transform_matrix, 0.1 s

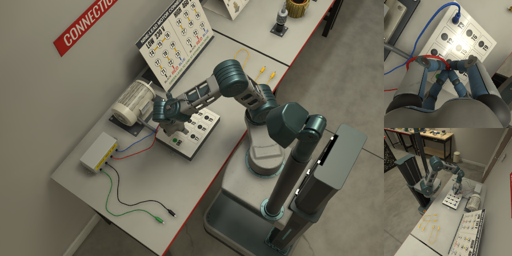R 440 60 107, 3 -31 -95, -99 13 -8, 9, tips 0 -18 156, 18 0 156, 0 9 152, -9 0 152. Base. Camera -76 613 1539, 29 -36 -89, -83 -55 -5
matrix: -0.152 -0.988 0.032 0.440 -0.941 0.134 -0.312 0.060 0.304 -0.077 -0.950 0.107; gripper: 0.009; thumb: 0.000 -0.018 0.156; index: 0.018 0.000 0.156; middle: 0.000 0.009 0.152; ring: -0.009 0.000 0.152
base: 0.000 0.000 0.000

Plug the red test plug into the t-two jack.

matrix: -0.256 -0.946 0.201 0.462 -0.876 0.138 -0.462 0.034 0.409 -0.294 -0.864 0.102; gripper: 0.000; thumb: 0.000 -0.002 0.147; index: -0.008 0.000 0.140; middle: 0.000 -0.008 0.141; ring: 0.007 0.000 0.141
